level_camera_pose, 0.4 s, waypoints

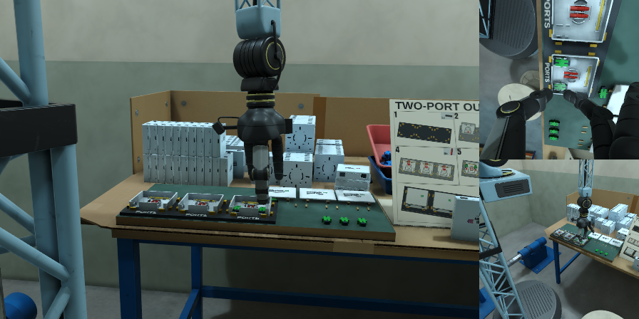R 54 259 883, 5 99 -9, 12 8 99, 19, tips 0 -24 176, 30 124 158, 0 18 177, -30 125 157. Base. Camera 339, 0 21 98, 100 -1 0
R513565471505599491512508599019t500500500i500500500m500500500r500500500 B500500500

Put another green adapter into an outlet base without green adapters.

R542565465499600498513502599016t500502500i500502499m500500501
